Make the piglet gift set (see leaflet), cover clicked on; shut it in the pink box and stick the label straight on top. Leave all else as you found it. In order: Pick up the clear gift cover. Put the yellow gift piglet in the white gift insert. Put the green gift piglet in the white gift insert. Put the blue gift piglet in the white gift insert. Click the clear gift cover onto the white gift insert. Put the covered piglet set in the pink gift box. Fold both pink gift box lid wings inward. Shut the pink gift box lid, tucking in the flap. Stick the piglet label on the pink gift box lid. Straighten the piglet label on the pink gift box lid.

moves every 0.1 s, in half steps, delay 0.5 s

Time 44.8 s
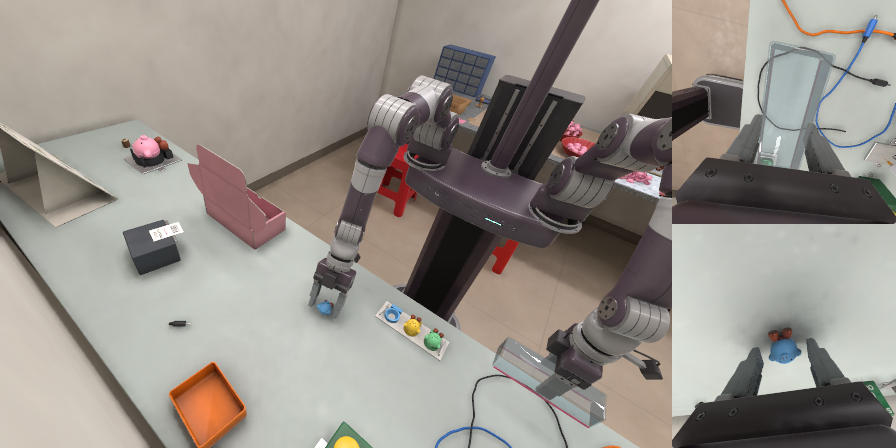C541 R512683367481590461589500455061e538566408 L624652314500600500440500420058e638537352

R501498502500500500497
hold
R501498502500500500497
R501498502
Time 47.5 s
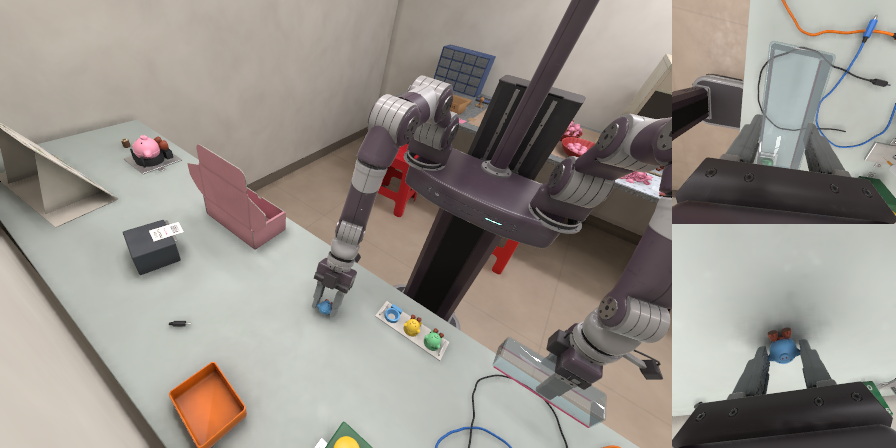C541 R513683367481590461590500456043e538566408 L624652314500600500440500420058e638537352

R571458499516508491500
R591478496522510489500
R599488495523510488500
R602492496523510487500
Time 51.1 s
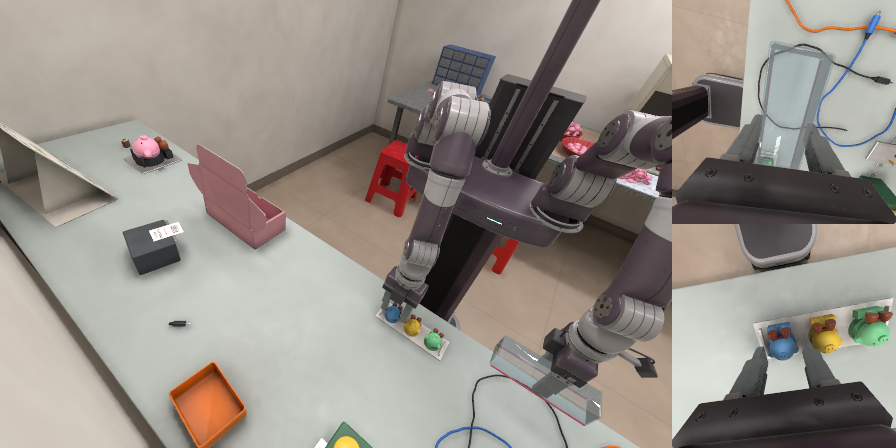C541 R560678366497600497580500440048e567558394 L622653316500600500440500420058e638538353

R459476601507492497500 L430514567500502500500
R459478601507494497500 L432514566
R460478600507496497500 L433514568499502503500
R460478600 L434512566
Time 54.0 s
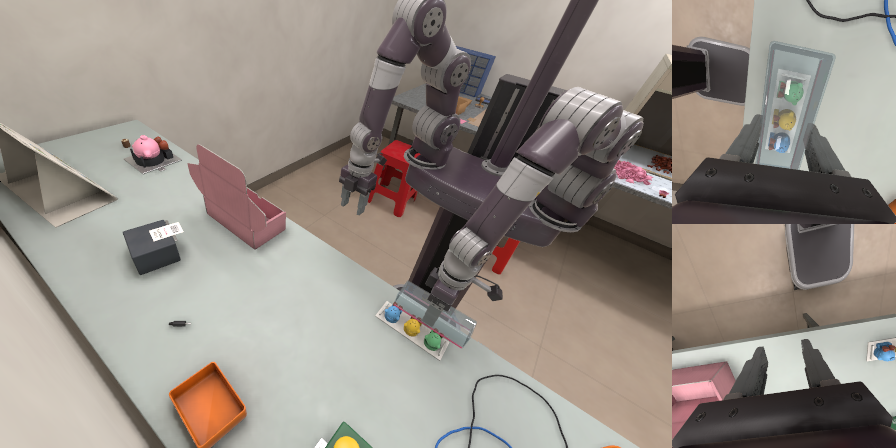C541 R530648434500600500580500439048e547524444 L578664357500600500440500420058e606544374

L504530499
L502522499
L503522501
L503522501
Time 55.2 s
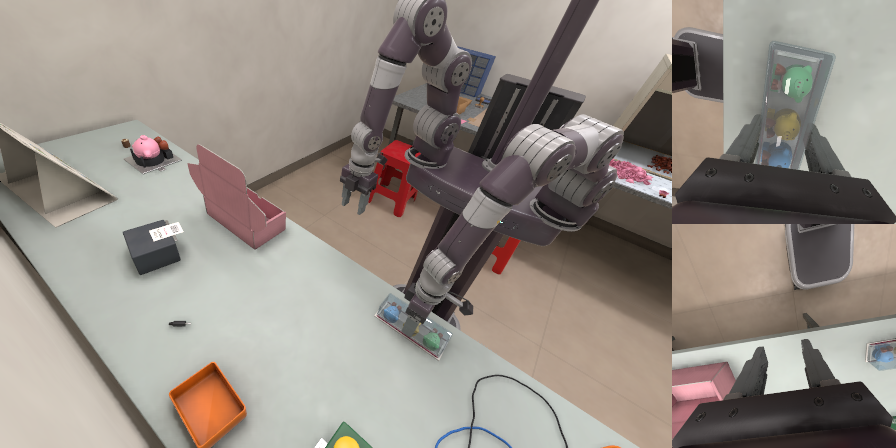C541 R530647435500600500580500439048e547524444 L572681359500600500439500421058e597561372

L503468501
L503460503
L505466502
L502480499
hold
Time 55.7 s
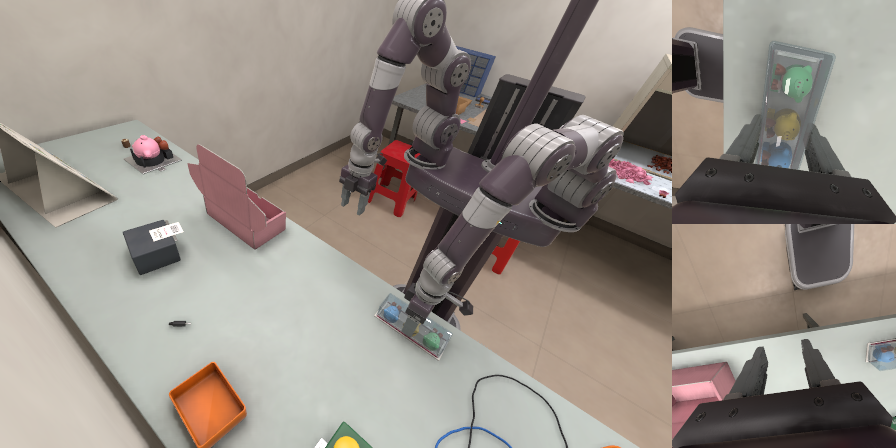C541 R530648434501600500580500439048e547524444 L572681359500600500439500421058e597559373

L502498499
hold
L503494501
R503498501 L503472501
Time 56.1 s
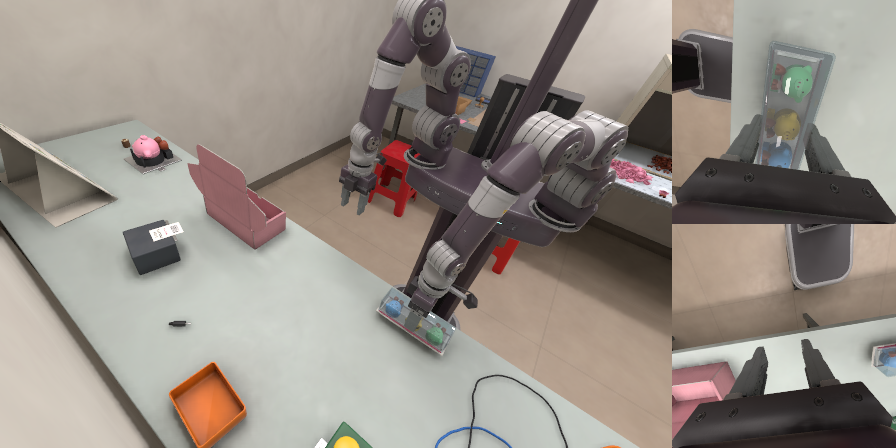C541 R530648435500600500580500439048e547524444 L572675360500600500439500421058e599554374

L502448499
L506430487500504500500
L510418470500508500500
L512420450501512497500
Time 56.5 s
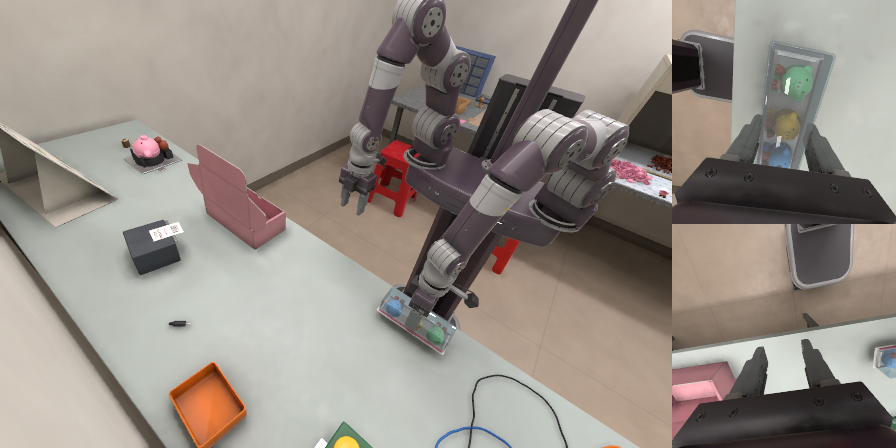C541 R530648434500600500580500439048e547524444 L572674359500600500439500421058e599554374

L512428439501514497500
L511446446500514500500
L508462460498510501500
L505478481
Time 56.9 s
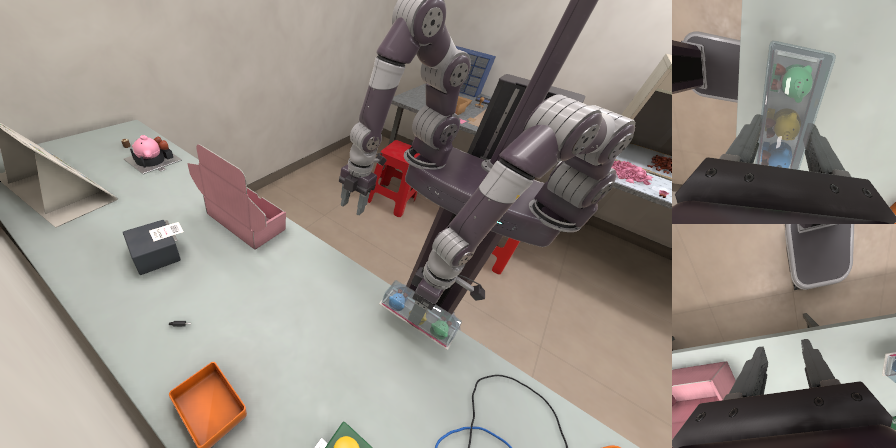C541 R530648434500600500580500439048e547524444 L572664358500600500438500421058e603546375

L504492494500502500500
hold
hold
hold
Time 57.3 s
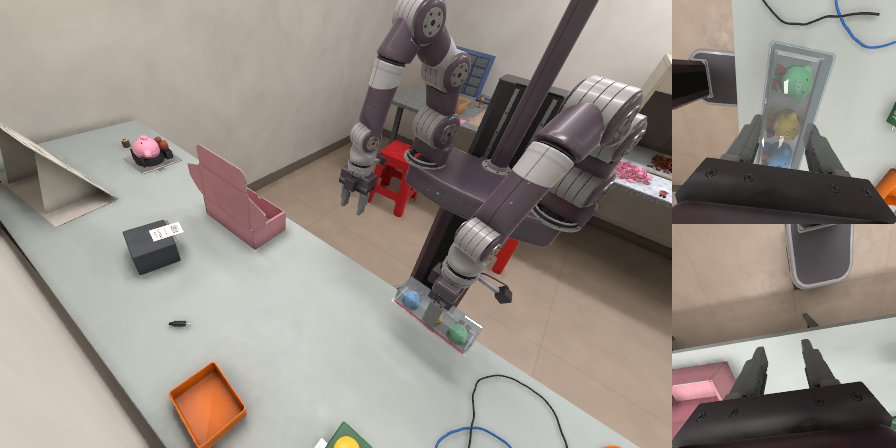C541 R530648434500600500580500439048e547524444 L574649347500600501431500428058e611538372

hold
B500498500
B499494500
B498487500
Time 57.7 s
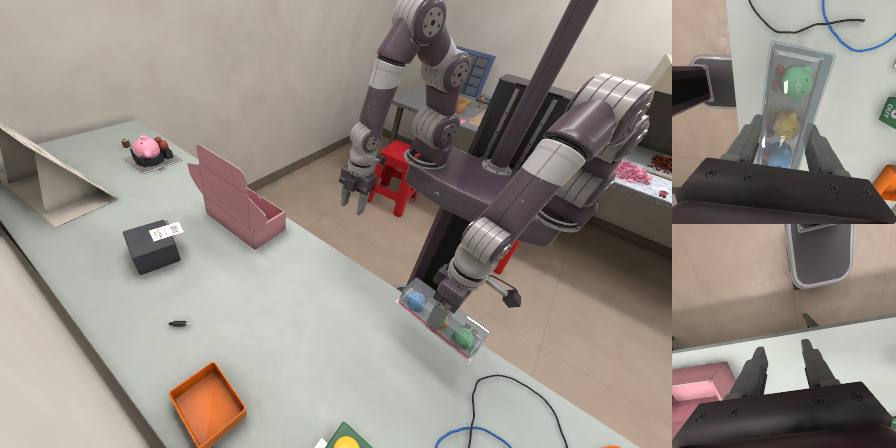C541 R530648434500600500580500439048e547524444 L575647344500600500429500430058e612537371

L500496504 B497479500
B496472499
B495466499
B494460499
B493454499
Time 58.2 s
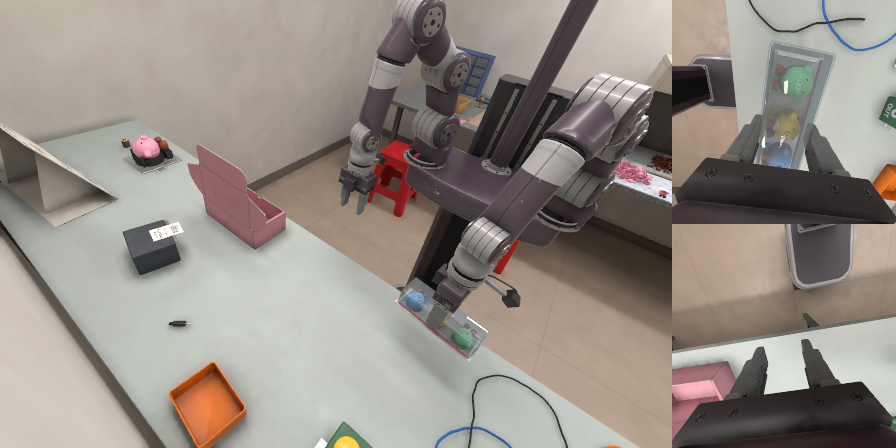C541 R529647435500600501580500439048e547524445 L574647344500600500429500430058e611537372

B493449499
B492444499
B492441499
B491437499
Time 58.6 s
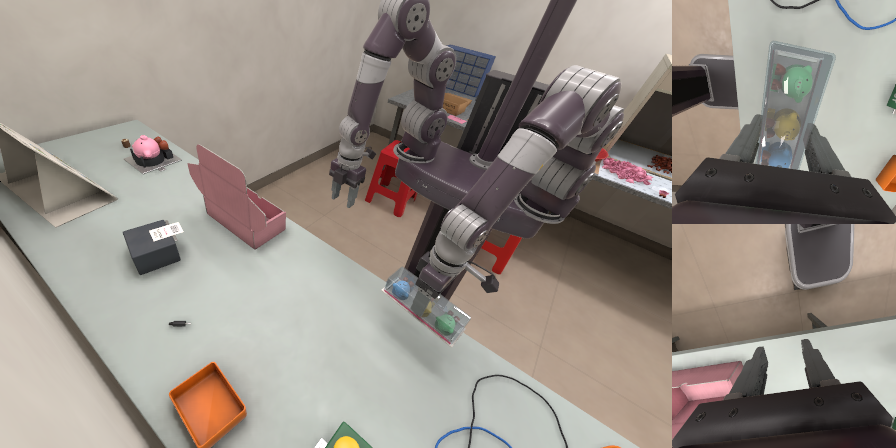C541 R521647444500600500579500439048e538524453 L566647353500600500429500430058e603537381

B490434499
B490432499
B490431499
B490430499
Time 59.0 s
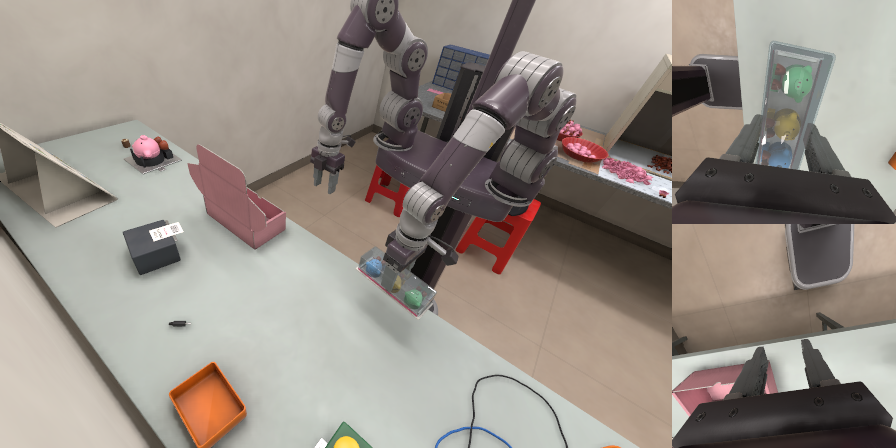C541 R505647460500600501579500439048e523524470 L550647369500600500429500430058e587537397

B490430499
B490430499
B490432499
B491434499
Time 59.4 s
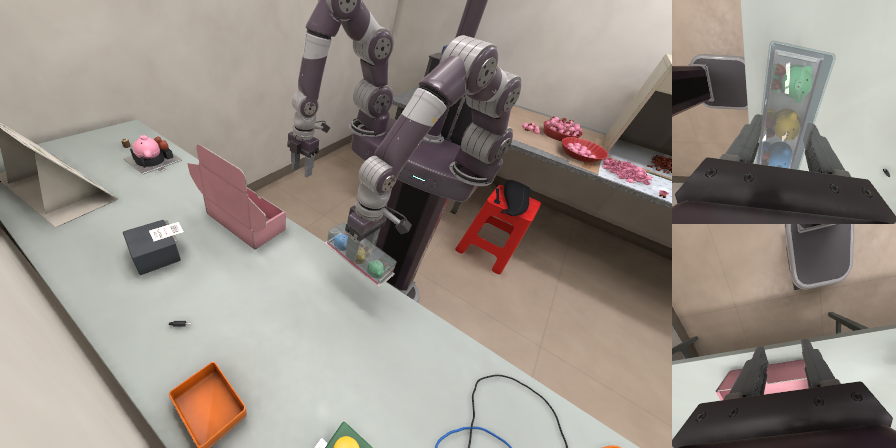C541 R485648482500600500579500439048e503524491 L529647391500600500428500430058e567537418

B491438499
B491441499
B492447499
B493450499
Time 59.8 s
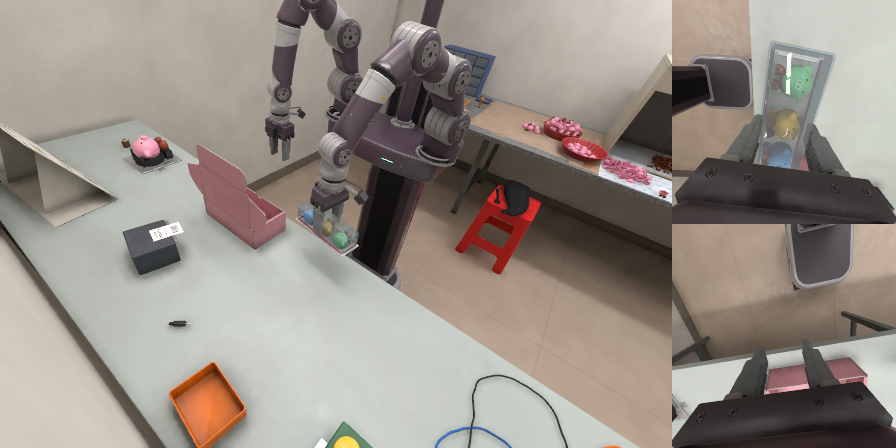C541 R461648507500600500579500438048e476524519 L504647416500600500428500430058e540537446

B494456499
B495462499
B495468499
B496475500
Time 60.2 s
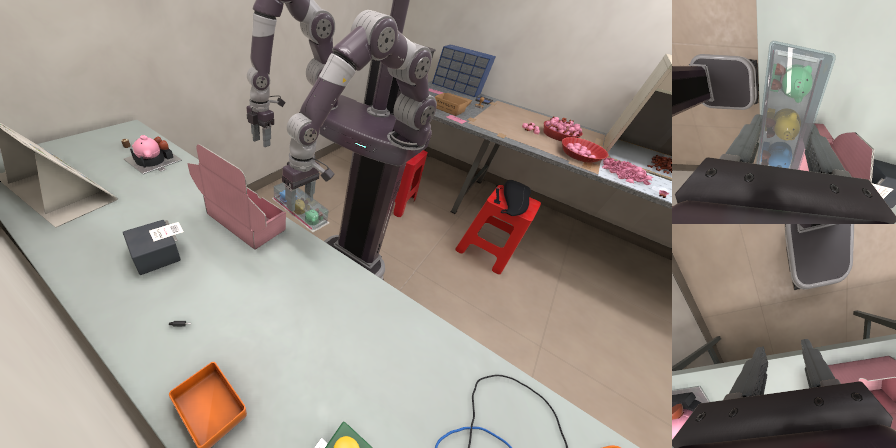C541 R444648525501600500579500438048e462524534 L487647434500600500428500431058e526537461

B498482500
B499488500
hold
hold
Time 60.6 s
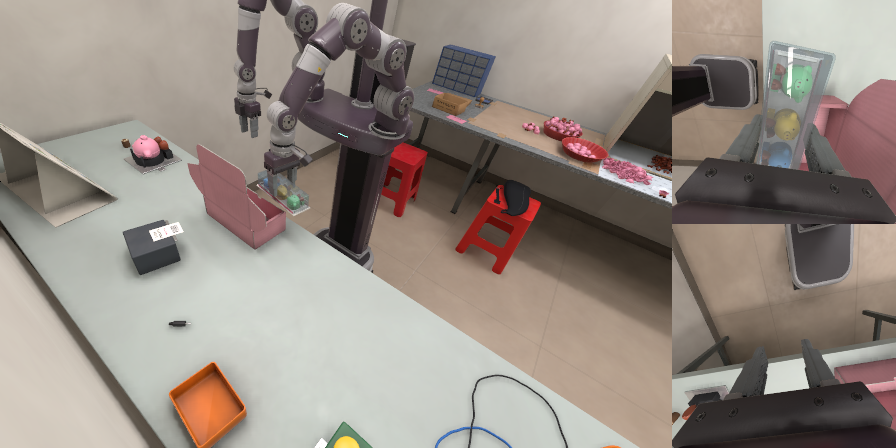C541 R430648540501600500578500438048e448524549 L473647449500600500428500431058e512537476

hold
hold
hold
hold
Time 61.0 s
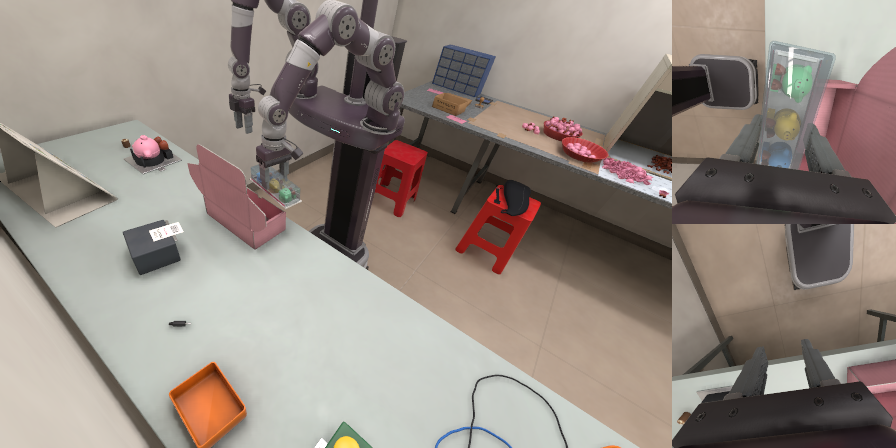C541 R424648547501600500578500438048e442524556 L467647455500600500428500431058e505537482

hold
hold
hold
L478508500500496500500
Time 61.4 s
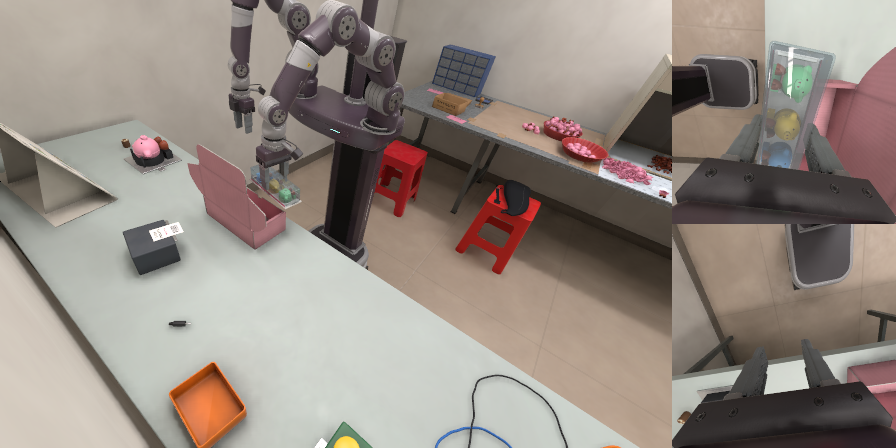C541 R424648546500600500579500438048e442524556 L467647455500600500428500431058e505537482

L450520499500494500500
L427530495500492500500
L416538495499490503500
L421550495499490503500
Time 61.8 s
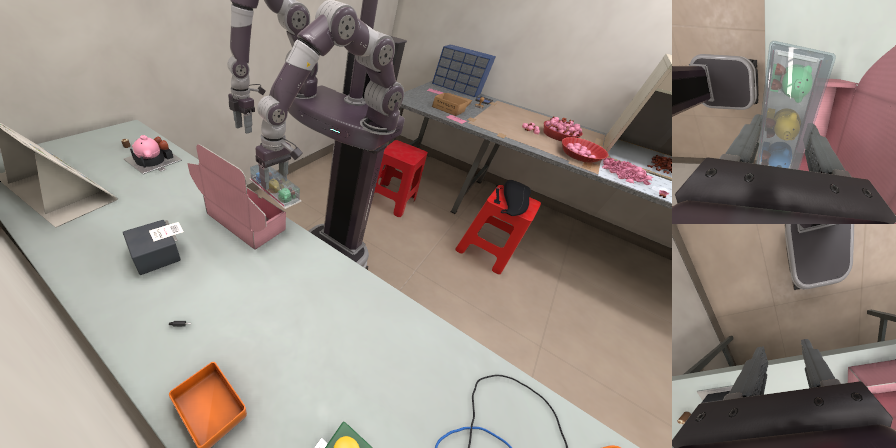C541 R424648546500600500578500438048e442524556 L467647455500600500428500431058e505537482

L436562496499492503500
L464576495
L486584497
L499572498
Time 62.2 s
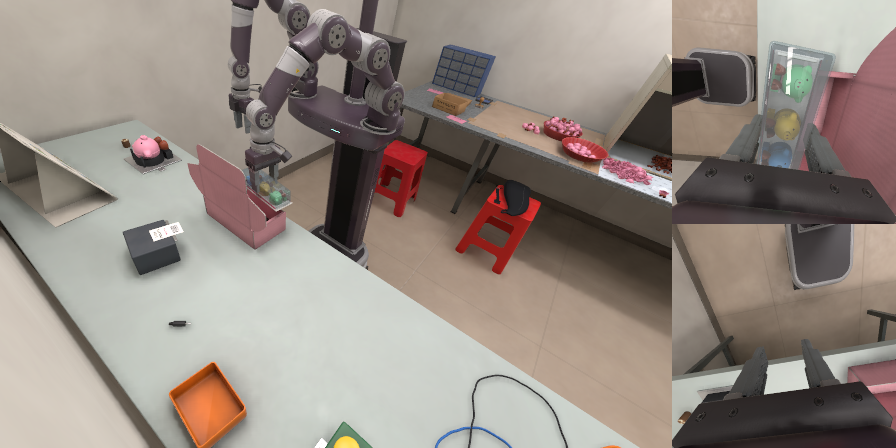C541 R424648546500600500578500438048e442524556 L457651455501600501431501428058e498544481

L504556499
L502540499
L502532499498500501510
L503516501500500500509
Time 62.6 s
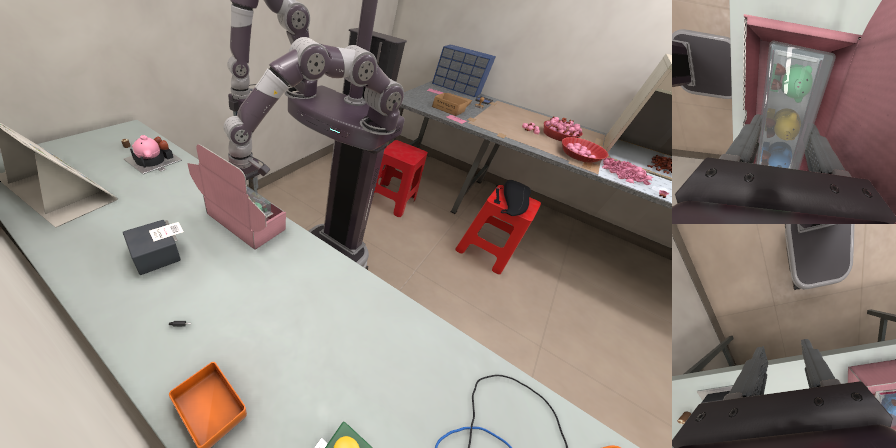C541 R424648546500600500578500438048e442524556 L443665453501600501435501424058e488561479

hold
hold
hold
hold
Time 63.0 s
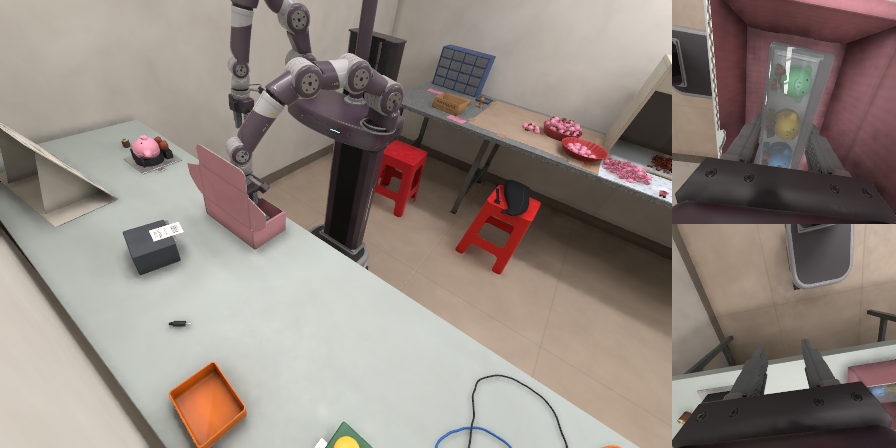C541 R424648546500600500578500438048e442524556 L443679453500600500435500424058e486572477

R503494501 L502494499
R503480501e500482500 L502482499e500482500
R503464501e497466499 L503464501e500466500
R502454499e499456498 L503452501e500456500
R503452501e503456501 L503452501e500454500
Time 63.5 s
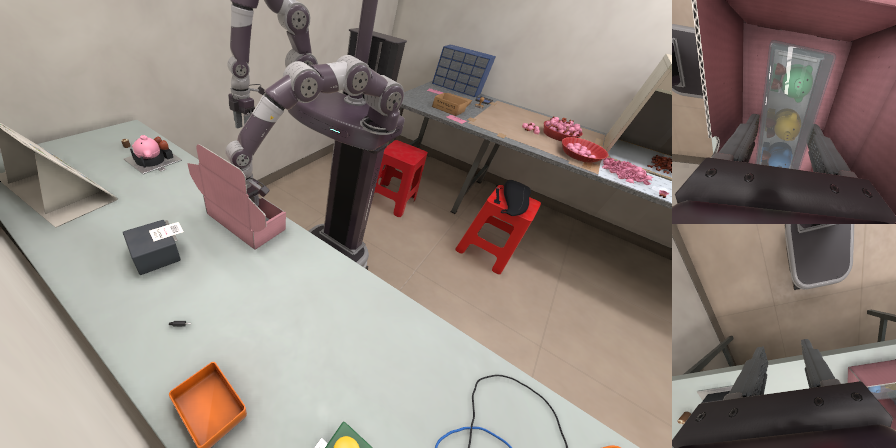C541 R424648546500600500578500438048e442524556 L443681453500600500435500424067e485574477

R503456501e499460498 L504458500e500460500
R503472501e491472495 L504472500e500474500
R502488499 L502488499
hold
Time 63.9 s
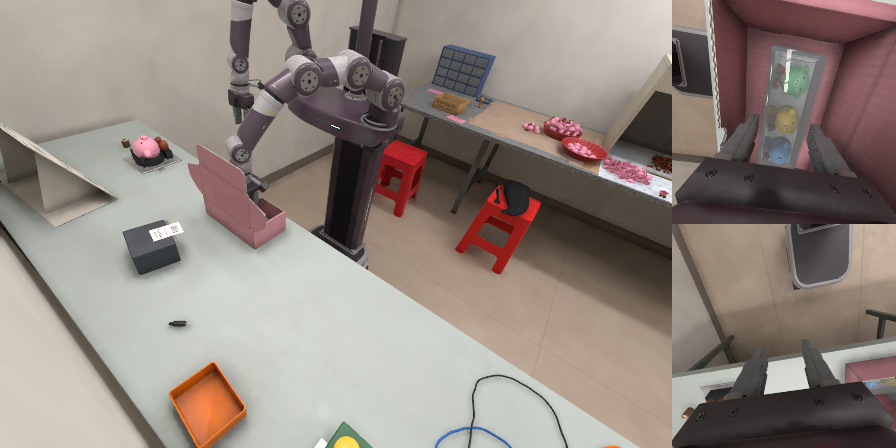C541 R424642546500600500578500438048e442520556 L443675453500600500435500424067e485569477

hold
hold
hold
R498498490498494505492 L507474506
